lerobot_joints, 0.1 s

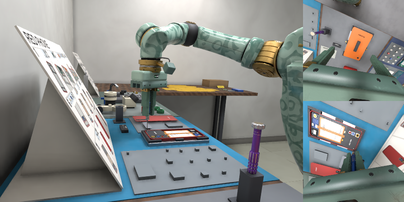R joints 139 52 -123 101 -102 93 -101, 558 -304 77, 0 0 -100, 90 43 0, 13. L joints 139 44 -95 97 159 -128 101, 535 225 234, 0 0 -100, 0 100 0, 110. Torso joints 141. Base. Camera 807 268 221, -40 -90 -18, -91 40 5
{"right_j1.pos": 138.5, "right_j2.pos": 52.4, "right_j3.pos": -123.4, "right_j4.pos": 101.5, "right_j5.pos": -102.2, "right_j6.pos": 92.5, "right_j7.pos": -100.9, "right_grip.pos": 12, "left_j1.pos": 138.6, "left_j2.pos": 43.9, "left_j3.pos": -95.0, "left_j4.pos": 97.2, "left_j5.pos": 159.2, "left_j6.pos": -128.5, "left_j7.pos": 101.0, "left_grip.pos": 100, "t1.pos": 141.1, "forward.pos": 0.0, "left.pos": 0.0, "turn_left.pos": 0.0}

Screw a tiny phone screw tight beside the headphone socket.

{"right_j1.pos": 136.6, "right_j2.pos": 52.4, "right_j3.pos": -122.2, "right_j4.pos": 101.1, "right_j5.pos": -103.2, "right_j6.pos": 92.7, "right_j7.pos": -70.8, "right_grip.pos": 0, "left_j1.pos": 138.1, "left_j2.pos": 43.8, "left_j3.pos": -95.0, "left_j4.pos": 97.1, "left_j5.pos": 158.7, "left_j6.pos": -128.3, "left_j7.pos": 100.8, "left_grip.pos": 100, "t1.pos": 143.3, "forward.pos": 0.0, "left.pos": 0.0, "turn_left.pos": 0.0}
